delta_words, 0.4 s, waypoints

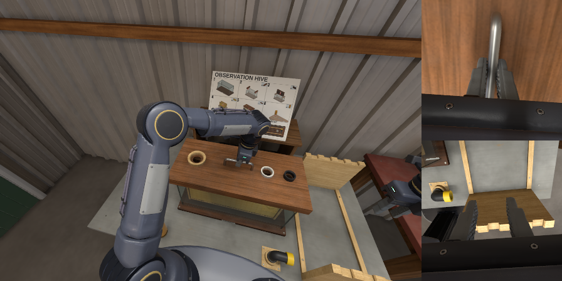R 526 490 192, 0 100 0, 97 0 -24, 36. L 119 553 424, -14 99 4, 24 0 97, 12. Base. Camera 891, 0 70 71, 100 0 0

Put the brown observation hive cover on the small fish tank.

R right 0 tipaway 0 L down 4 near 1 tipaway 0 open 32 B500500500
